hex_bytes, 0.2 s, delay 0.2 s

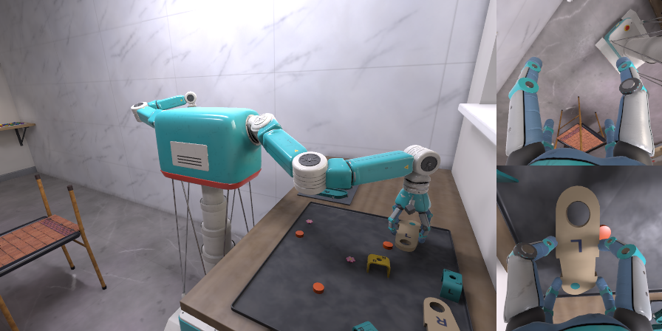R 448 447 655, 1 100 0, -15 1 99, 83, tips 0 -49 123, 43 0 123, 0 47 123, -49 0 123. L -344 321 1574, 0 100 0, 87 0 -50, 126, tips 0 73 123, 73 0 123, 0 -73 123, -73 0 123. Base. Camera 509, -2 33 94, 100 5 0

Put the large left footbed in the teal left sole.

87FAD07DD7FE80FA7A769800800800800800800800800800800800800800800800800800800000800800800800800800800800800800800800800800800
